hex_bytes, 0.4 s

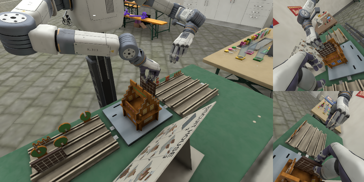R 41 385 556, -1 100 3, 86 0 51, 2, tips 14 36 124, 24 52 126, 6 54 125, -10 43 56, -22 41 51. L 189 344 681, -14 98 -17, 61 22 76, 31, tips 15 -24 124, 24 -70 125, 6 -70 126, -10 -40 66, -21 -39 59. Base. Camera 618, -2 63 78, 100 4 0

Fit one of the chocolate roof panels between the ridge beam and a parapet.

7F48079CD800800800FFF800800800800800800800800800800800800800800800800800800800800800ABF800800800800800800800800800800800800800800800800800800
